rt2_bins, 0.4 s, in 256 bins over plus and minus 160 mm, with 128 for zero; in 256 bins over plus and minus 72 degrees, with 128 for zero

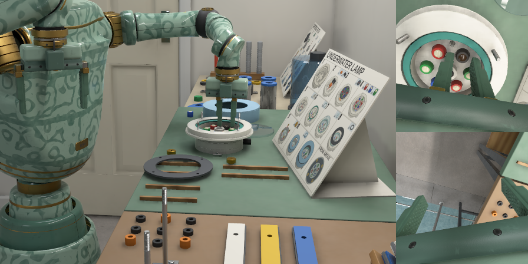R 358 -371 1037, -1 0 -100, 67 75 -1, 110. L 519 175 886, 0 -1 -100, 96 27 0, 25. Base. Camera 1089 -1316 1319, -39 88 -28, 91 40 0

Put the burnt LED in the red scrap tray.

0 128 128 128 128 128 128 0 128 128 121 128 128 128 198 128 128 128
